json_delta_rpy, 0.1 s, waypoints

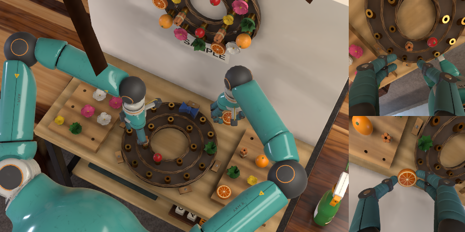R 584 -146 948, 9 5 -99, -49 87 0, 37, tips 0 -27 145, 12 26 146, -12 27 146. L 412 76 933, 2 1 -100, -61 -79 -2, 42, tips 0 30 145, 12 -29 146, -12 -29 146. Base. Camera -286 -397 2428, 46 23 -86, 47 -88 2

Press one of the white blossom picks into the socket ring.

{"right": {"position": {"x": 1.1, "y": 31.2, "z": 0.1}, "rotation": {"roll": 0.5, "pitch": 0.1, "yaw": 3.5}, "grip": 0.18, "thumb": {"thumb_x": 0.0, "thumb_y": 5.0, "thumb_z": -1.1}, "index": {"index_x": 0.0, "index_y": -3.9, "index_z": -1.2}, "middle": {"middle_x": 0.0, "middle_y": -4.4, "middle_z": -1.0}}, "left": {"position": {"x": 9.9, "y": 46.9, "z": -0.4}, "rotation": {"roll": 0.1, "pitch": 0.6, "yaw": -4.0}, "grip": 0.35, "thumb": {"thumb_x": 0.0, "thumb_y": 0.3, "thumb_z": 0.1}, "index": {"index_x": 0.0, "index_y": -0.2, "index_z": -0.1}, "middle": {"middle_x": 0.0, "middle_y": -0.3, "middle_z": -0.1}}, "base": {"forward": 0.1, "left": -0.2, "turn_left": 0.0}}
